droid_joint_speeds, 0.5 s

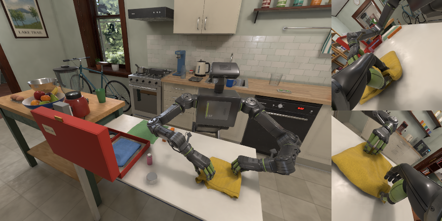R joints 64 41 -54 91 96 -61 -33, 533 -99 846, 10 24 -97, 32 91 26, 41, tips 15 19 124, 21 74 125, 4 75 125, -13 75 122, -27 77 109. L joints 64 35 -59 80 122 -81 -72, 461 74 826, -13 -35 -93, 30 87 -38, 3, tips 15 -35 124, 21 -52 126, 6 -52 126, -13 -45 120, -28 -49 109. Torso joints 272. Base. Camera 1088 -211 1469, -88 -14 -45, -17 99 1

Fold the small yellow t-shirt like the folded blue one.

[0.08, 0.01, 0.02, 0.01, 0.02, -0.09, 0.06, 0.58, 0.000, 0.000, 0.000, 0.000, 0.000, 0.000, 0.000, 0.000, 0.000, 0.000, 0.000, 0.000, 0.000, 0.000, 0.000, 0.00, 0.00, 0.00, 0.00, 0.00, 0.00, 0.00, 1.00, 0.000, 0.000, 0.000, 0.000, 0.000, 0.000, 0.000, 0.000, 0.000, 0.000, 0.000, 0.000, 0.000, 0.000, 0.000, 0.000, 0.000, 0.000, 0.000]
